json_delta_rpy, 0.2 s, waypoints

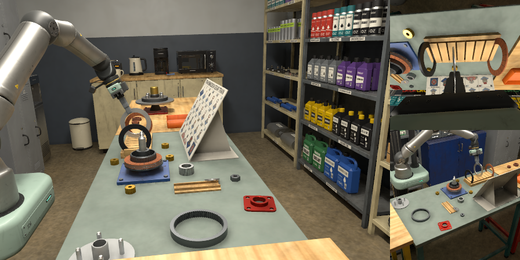R 335 581 989, 43 -5 -90, -1 100 -7, 3. Base. Camera 474 -727 1247, 10 96 -26, 99 -11 -3

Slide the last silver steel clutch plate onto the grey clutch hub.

{"arm": {"position": {"x": 1.6, "y": -18.2, "z": 42.2}, "rotation": {"roll": -6.6, "pitch": -1.4, "yaw": 1.5}, "grip": 0.00}}
